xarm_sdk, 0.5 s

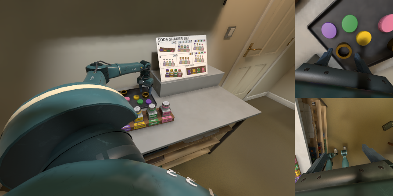R 516 -220 280, 0 0 -100, 0 -100 0, 110. L 435 577 51, 0 -1 -100, -41 91 -1, 68. Base. Head 54 40. Camera 80 68 508, 45 62 -64, 81 -59 0
right.set_servo_cartesian([516.1, -219.7, 280.1, -180.0, 0.0, 0.0])
right.set_gripper_position(850)
left.set_servo_cartesian([434.8, 576.7, 50.6, -179.6, 0.0, -155.9])
left.set_gripper_position(527)
base.move(0.0, 0.0, 0.0)
head.move(53.7, 39.9)

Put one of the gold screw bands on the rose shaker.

right.set_servo_cartesian([516.1, -219.6, 280.0, -180.0, 0.0, 0.0])
left.set_servo_cartesian([436.1, 576.9, 31.6, -179.4, 0.2, -156.1])
base.move(-0.1, 0.1, 0.0)
head.move(53.5, 39.9)
